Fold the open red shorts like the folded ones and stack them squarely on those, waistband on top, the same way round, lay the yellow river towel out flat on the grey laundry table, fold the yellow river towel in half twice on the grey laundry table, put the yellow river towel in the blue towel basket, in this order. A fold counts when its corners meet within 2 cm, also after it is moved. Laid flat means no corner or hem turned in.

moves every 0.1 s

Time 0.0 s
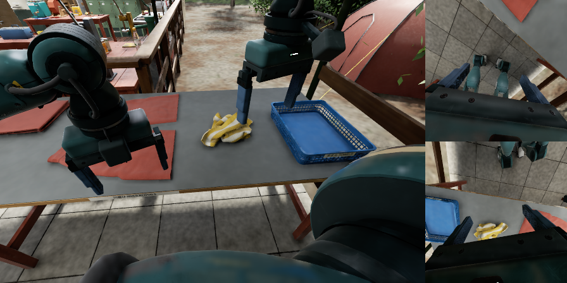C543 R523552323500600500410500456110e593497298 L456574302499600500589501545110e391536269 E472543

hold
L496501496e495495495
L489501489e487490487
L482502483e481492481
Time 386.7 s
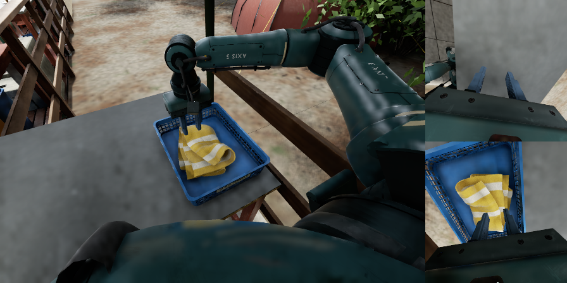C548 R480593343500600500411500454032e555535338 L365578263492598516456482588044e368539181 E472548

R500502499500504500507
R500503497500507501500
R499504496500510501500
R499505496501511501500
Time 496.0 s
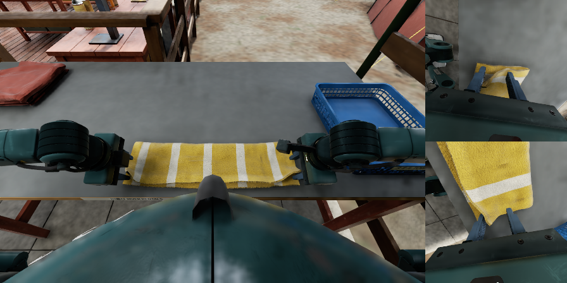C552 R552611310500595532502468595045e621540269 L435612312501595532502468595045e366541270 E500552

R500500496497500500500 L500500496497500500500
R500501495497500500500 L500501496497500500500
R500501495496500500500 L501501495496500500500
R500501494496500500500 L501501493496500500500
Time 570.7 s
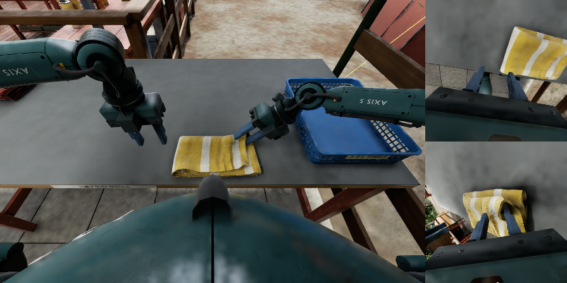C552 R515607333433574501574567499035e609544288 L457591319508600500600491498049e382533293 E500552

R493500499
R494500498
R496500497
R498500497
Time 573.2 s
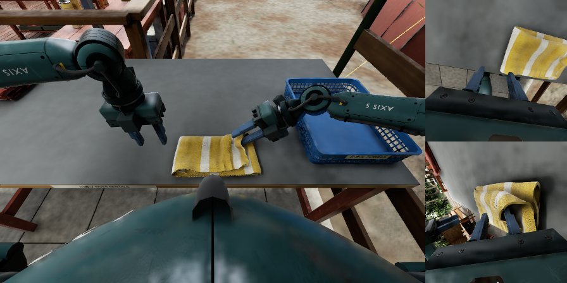C552 R513602331422563501563578499035e611548284 L457591319509600500600491498049e382533293 E500552

R500498498500500504500
R500498498500500504500
R499499498500500503500
R499499497500500502500
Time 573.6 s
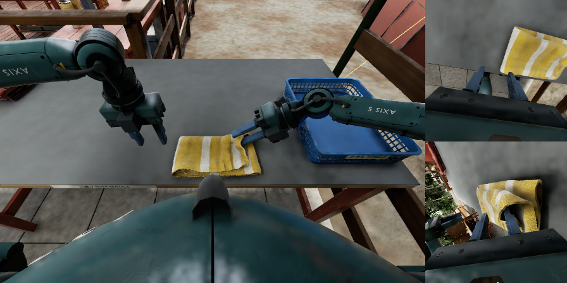C552 R512601330419559501559581499035e612550282 L457591319509600500600491498049e382533293 E500552

R500500495500500502500
R500500493
R500501492
R500500491
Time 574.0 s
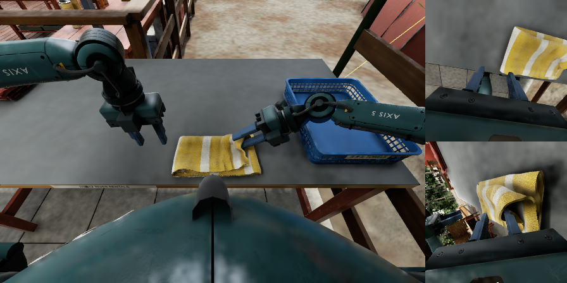C552 R512601327418558501558582499035e614550281 L457591319509600500600491498049e382533293 E500552

R500501491500500501500
R500501491
hold
hold
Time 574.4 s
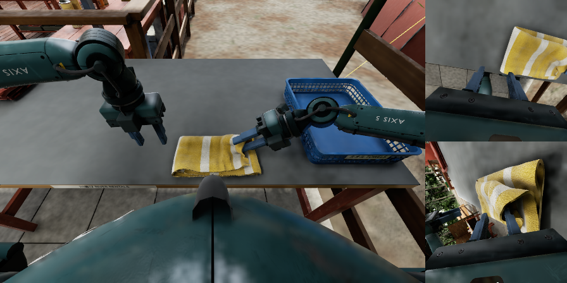C552 R512601324418557502557582499034e615550279 L457591319509600500600491498049e382533293 E500552

hold
R500501501
R500501502
R499501504
R499501505
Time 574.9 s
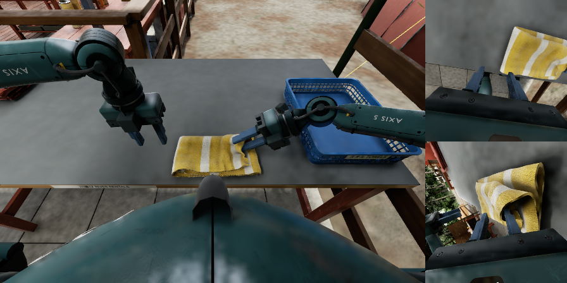C552 R512602325418557501557582499034e614551279 L457591319508600500600492498049e382533293 E500552

R499502505500500499500
R499502506
R499501506
R499501506
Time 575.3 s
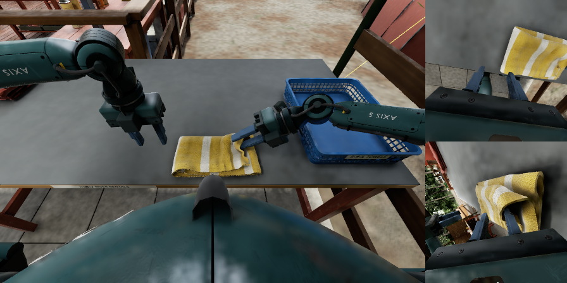C552 R512602327418558501558582499034e613551281 L457591319508600500600492498049e382533293 E500552

R499502505500500499500
R499502505
R499501504
R499501504
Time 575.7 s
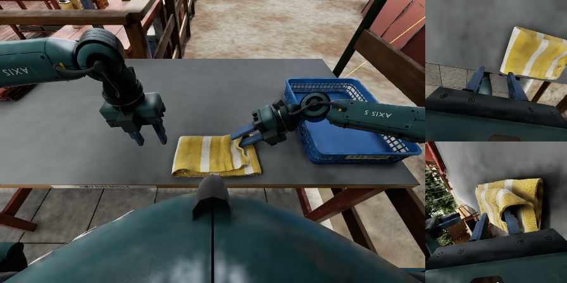C552 R511603330419559501559581499035e612551282 L457591319508600500600492498049e382533293 E500552

hold
hold
hold
R501501500500500500465
R502502500
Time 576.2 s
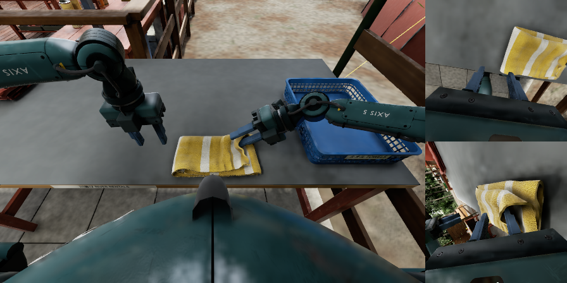C552 R511603330419559501559581499031e612551283 L457591319509600500600491498049e382533293 E500552

R502503500
R502503500
R502503500
R502502500
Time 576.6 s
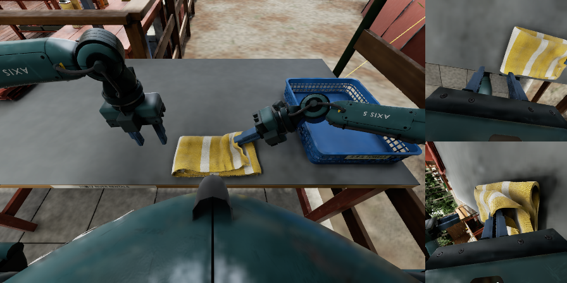C552 R512605330419559501559581499003e612552282 L457591319509600500600491498049e382533293 E500552

R502501500
hold
R500500500
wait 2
R501500500500500499500
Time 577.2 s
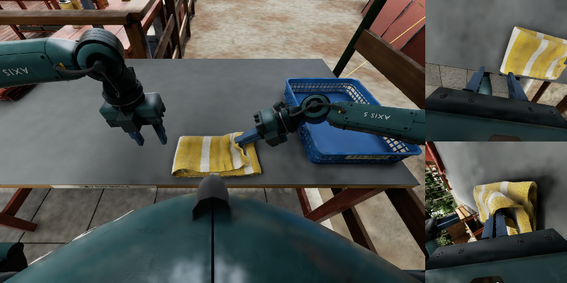C552 R513605330419559501559581499003e612552282 L457591319508600500600491498049e382533293 E500552

R502500501
R503501501499500498500
R504501501499500498500
R505501501500500497500
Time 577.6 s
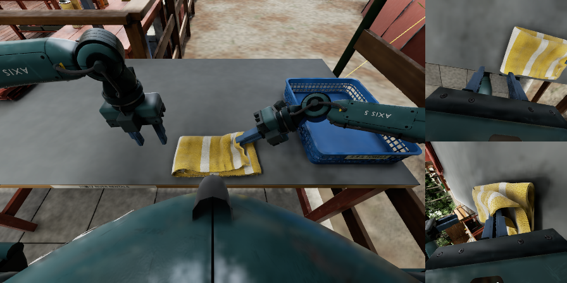C552 R514605330420560501560580499003e612551282 L457591319508600500600491498049e382533293 E500552

R506501501500500497500
R506501500500500497500
R506501501500500497500
R506501501500500497500
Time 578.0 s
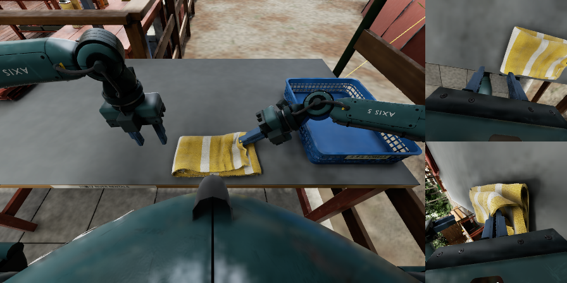C552 R516605330423563501563577499003e613550282 L457591319509600500600491498049e382533293 E500552

R507502501500500497500
R507502501500500497500
R507501501500500496500
R507501501500500496500
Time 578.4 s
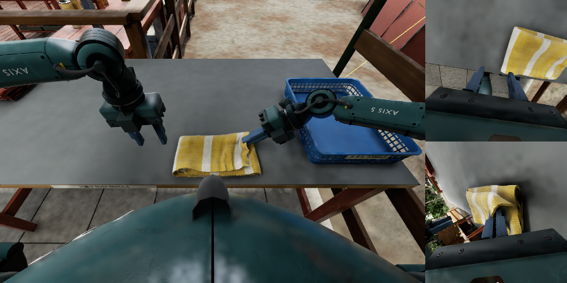C552 R519606331426567501567574499003e613549282 L457591319508600500600492498049e382533293 E500552

R508502501500500497500
R508503501500500498500
R507502501500500498500
R506502500500500497500
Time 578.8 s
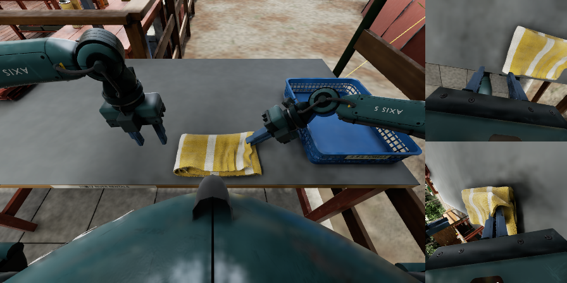C552 R522607331428570501570572499003e614548281 L457591319508600500600491498049e382533293 E500552

R506502500
R505502500500500498500
R505502501500500498500
hold
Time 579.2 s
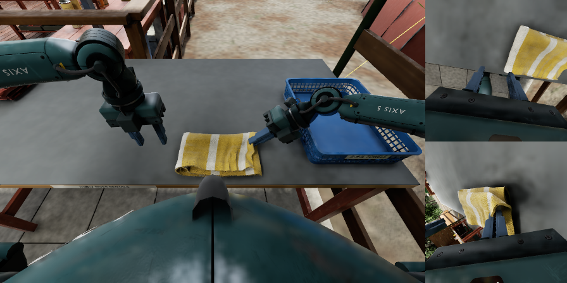C552 R524608331431572501572569499003e614547280 L457591319508600500600491498049e382533293 E500552

hold
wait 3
R500500499
R500500498
R500501498
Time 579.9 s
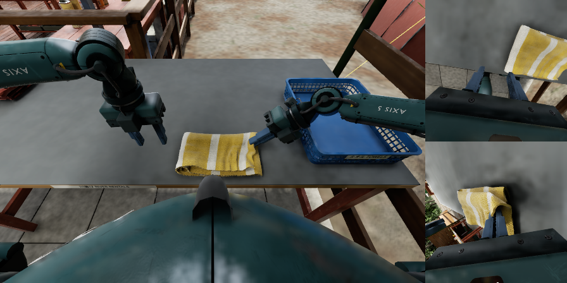C552 R525608331431572501572569499003e614547280 L457591319509600500600491498049e382533293 E500552

R500501498
R500501497
R500501496
R500501497
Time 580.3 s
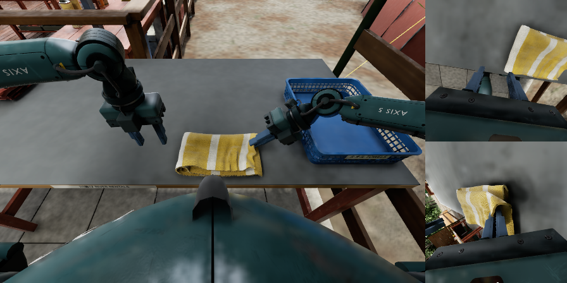C552 R525608330431572501572569499003e615547280 L457591319509600500600491498049e382533293 E500552

R500501497
hold
R500500498500501500500
hold
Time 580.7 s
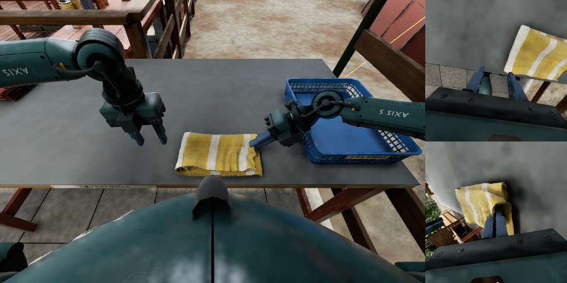C552 R524608329431572501572569499003e615547279 L457591319509600500600491498049e382533293 E500552

hold
R500500500
hold
R500500500500500500519
R499499500
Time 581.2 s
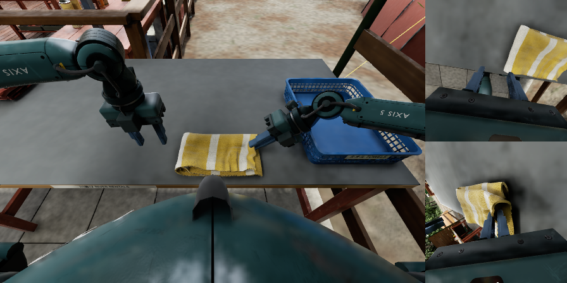C552 R524608329431572501572569498012e615547279 L457591319509600500600491498049e382533293 E500552

R498498500
R498498500
R498498500
R498498500
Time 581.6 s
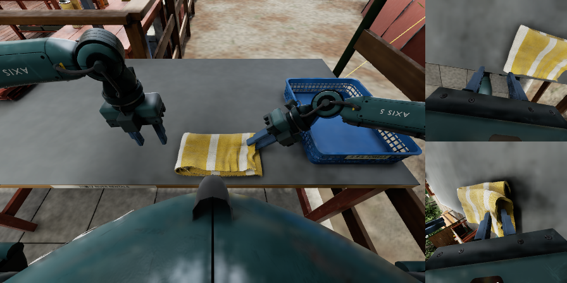C552 R524608329431572501572569498022e615547279 L457591319508600500600492498049e382533293 E500552

R498498500
R498499500
hold
hold
hold
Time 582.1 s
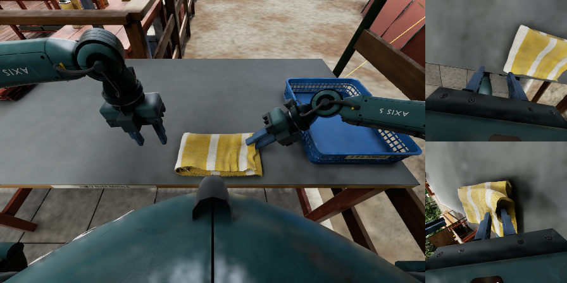C552 R523607329431572501572569498022e615547280 L457591319508600500600491498049e382533293 E500552

R503500500
R506500501
R509499501500500499500
R510499501e503493497
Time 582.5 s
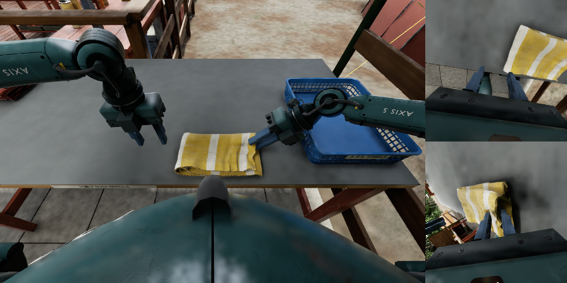C552 R525607329431572501572569498022e615547279 L457591319508600500600491498049e382533293 E500552

R511498500501499498500e503495496
R510498500e504498494
R509498498500500499500e505498493
R509498497500500499500
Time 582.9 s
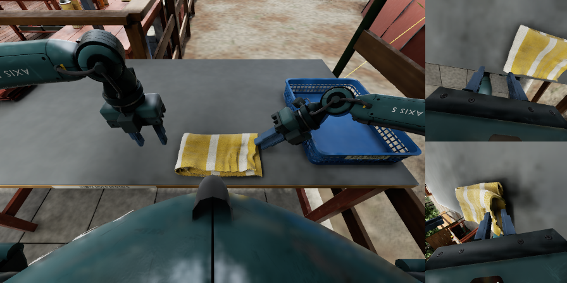C552 R529607329432574501574568499022e617545276 L457591319508600500600491498049e382533293 E500552

R507497495500500498500
R506497494
R506497493500500498500
R506496492
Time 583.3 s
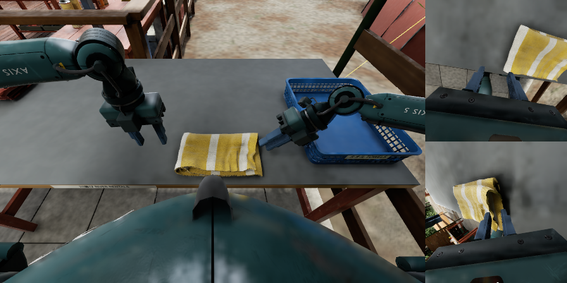C552 R532605326434575501575566499022e619544273 L457590319509600500600491498049e382533293 E500552

R505496492
R505496492500500499500
R504497493
R503497494500500499500
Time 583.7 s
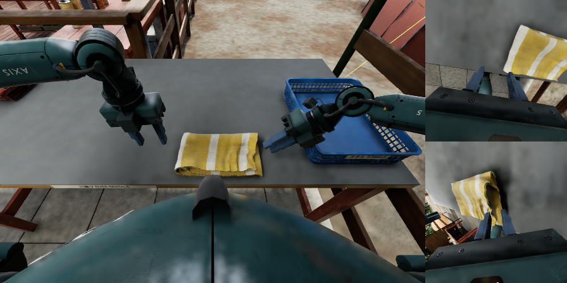C552 R534603322435576502576565499022e621543270 L457590319509600500600491498049e382533293 E500552

hold
hold
hold
R500499500501498499540
R500498501502496497540
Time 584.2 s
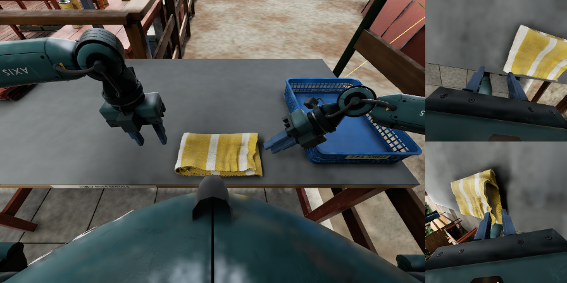C552 R535603322436577501577564499023e621542269 L457591319508600500600491498049e382533293 E500552

R499497501503494497540
R499498502503494496540
R499497502503494496540
R498497502503493496540
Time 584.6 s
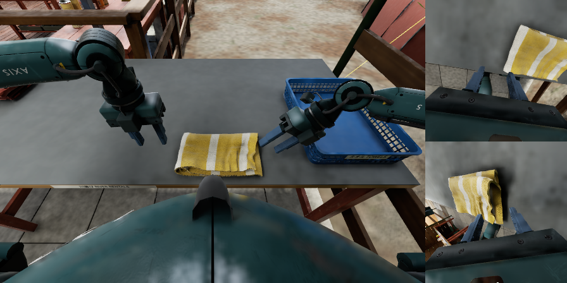C552 R534602322440580499580559510063e620541272 L457590319508600500600492498049e382533293 E500552

R498497501504492496535
R498497501505492495500
R498496501505492495500
R498496502505491495500
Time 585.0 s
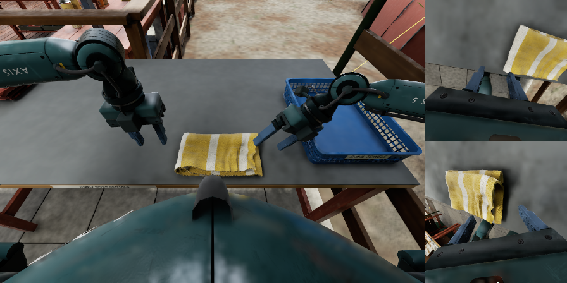C552 R533600323446584498582553523098e618540275 L457590319508600500600492498049e382533293 E500552

R498497501504491495500
R498497502505491494500
R498497502505490494500
R498497501506490494500
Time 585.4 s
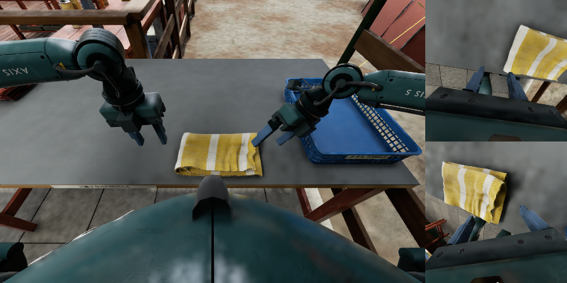C552 R533599324454589497582544538098e616538279 L457590319508600500600492498049e382533293 E500552

R497498501506490494500
R497498501506489493500e491491511
R497498501506489493500
R497498501505489494500
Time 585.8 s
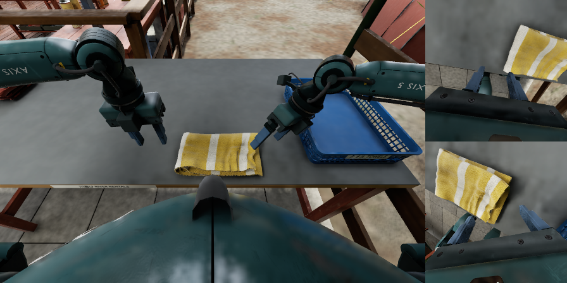C552 R532598324463593499578531554098e613535283 L457590319508600500600492498049e382533293 E500552

R497499501505488494500
R497500502505488494500
R496500501503488494500
R496500501502487494500
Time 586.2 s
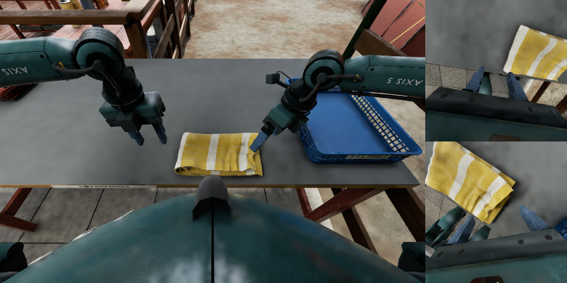C552 R531598324471596499571522567098e609533287 L457590319508600500600492498049e382533293 E500552

R496500500502487494500
R495500500502487495500
R495501500502487495500
R495501501502488494500
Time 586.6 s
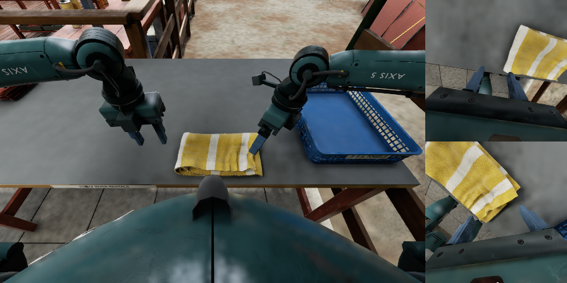C552 R528598325480598497557514581098e605532292 L457590319508600500600492498049e382533293 E500552

R495501501502488494500
R495501500502488495500
R496501500502488496500
R497501500502489495500
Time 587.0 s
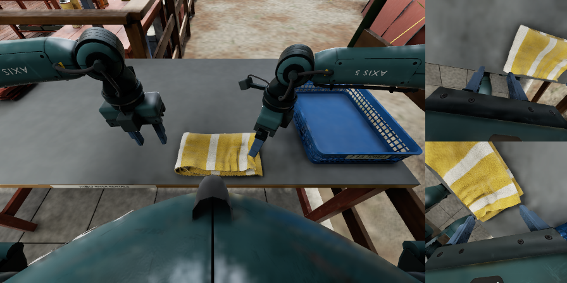C552 R526598325489599497542507591098e600531296 L457590319508600500600492498049e382533293 E500552

R497501500502489495500
R497501500501490495500
R498502500501490496500
R498502500501491496500
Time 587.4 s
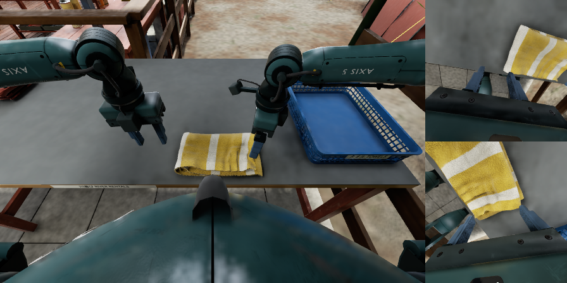C552 R525599325496600498530503595098e596530299 L457590319508600500600492498049e382533293 E500552

R499503499501492497500
R499504500501494498500e495497503
R500511500501496499500
R500517500
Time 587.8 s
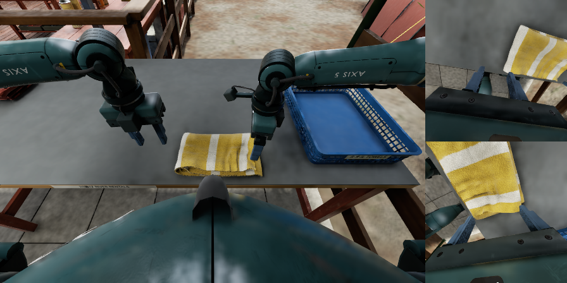C552 R525602325500600500519500598098e594530300 L457591319509600500600491498049e382533293 E500552

R500522499
R500520500
R500513500
R500505500
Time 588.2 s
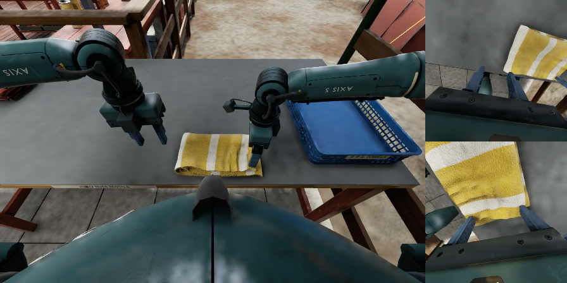C552 R525609325500600500519501598098e593534301 L457591319508600500600492498049e382533293 E500552

hold
hold
hold
R500501500
R500503500
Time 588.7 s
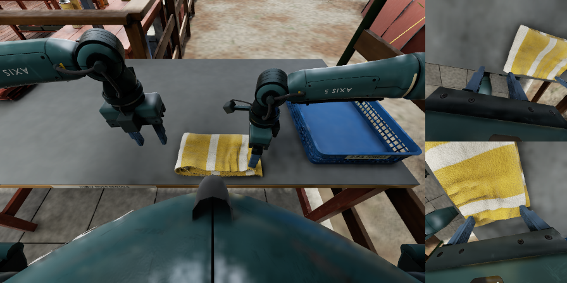C552 R525610325500600500519500598098e593534301 L457591319509600500600491498049e382533293 E500552

R500504500500501499500
R500503500
R500502500
hold
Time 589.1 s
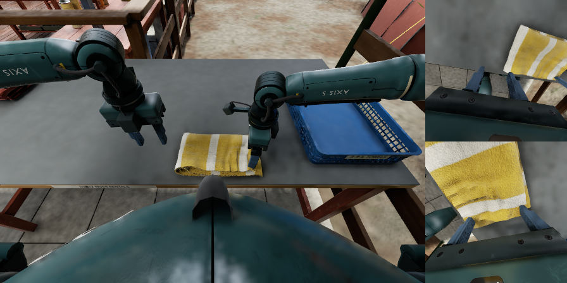C552 R525611325501600500520500598098e593535301 L457591319508600500600491498049e382533293 E500552

hold
hold
R500500500500498500509
R500500500500497500500
R501501501500497500500
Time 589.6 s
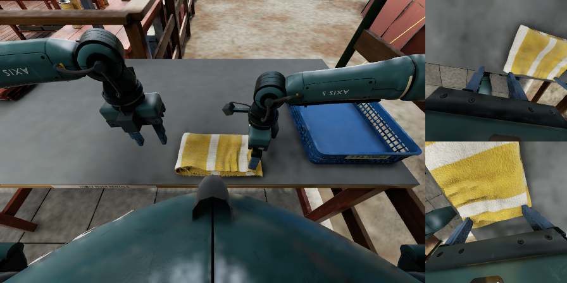C552 R525611325501600500518500598107e593535301 L457591319508600500600491498049e382533293 E500552

R501501501500497500500
R501501500500496500500
R500501500500496500500
R500502500500496501500
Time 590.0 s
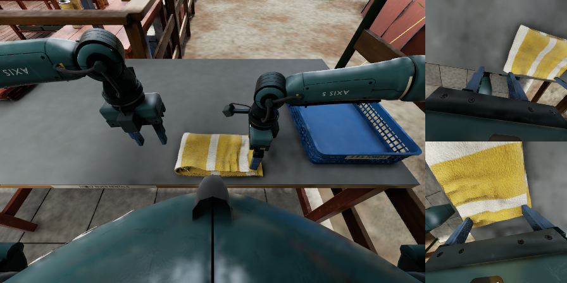C552 R525612325500600500512500599107e593535301 L457591319508600500600491498049e382533293 E500552

R500502500500496501500
R500501500500496500500
R500501500500496500500
R501501500500496500500
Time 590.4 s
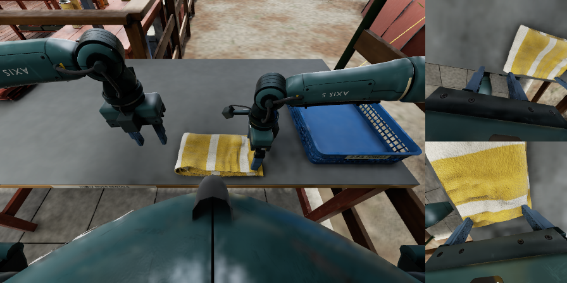C552 R525612325500600500506500600107e593536301 L457591319509600500600491498049e382533293 E500552

R501501500500496500500
R500501500500496500500
R500502500500497500500
hold
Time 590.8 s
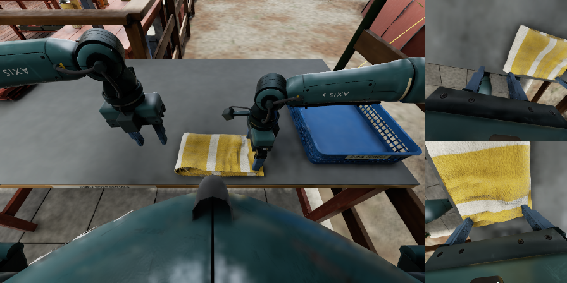C552 R526613325500600500501500600107e593536301 L457591319509600500600491498049e382533293 E500552

hold
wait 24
R500502500
R500505500
R500507500
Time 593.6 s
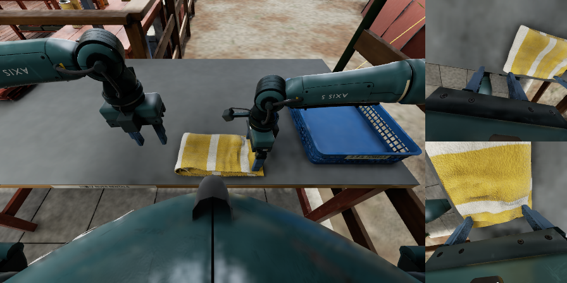C552 R526614325500600500501500600107e593536301 L457591319509600500600491498049e382533293 E500552

R500507500
R500507499
R501508499
R501508499
R501509499
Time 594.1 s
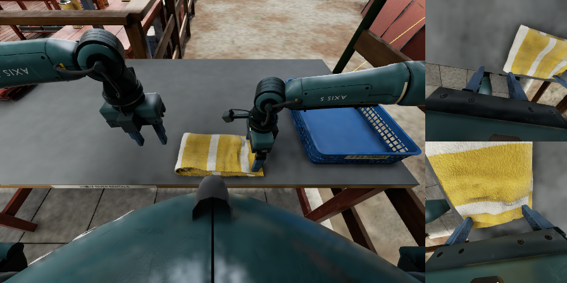C552 R526615325499600500501500600107e593537301 L457591319509600500600491498049e382533293 E500552

hold
R501510499
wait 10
R500500500
hold
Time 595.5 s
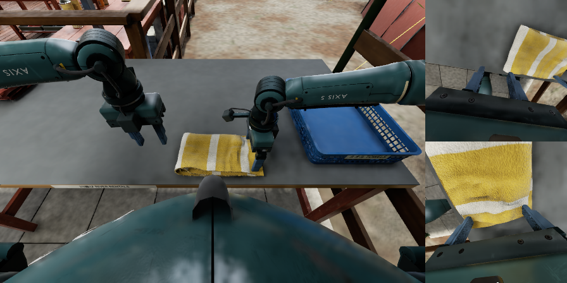C552 R525614325500600500501500600107e593537301 L457591319509600500600491498049e382533293 E500552

R500497500
R501492499501499499500
R501489499
R501489500
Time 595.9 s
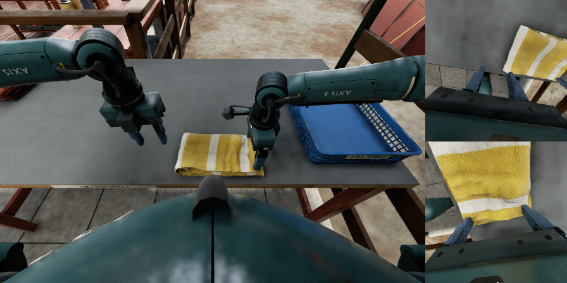C552 R526610325501600500500500600107e593535301 L457590319509600500600491498049e382533293 E500552

R503489500
R506490498
R509491497
R512492496
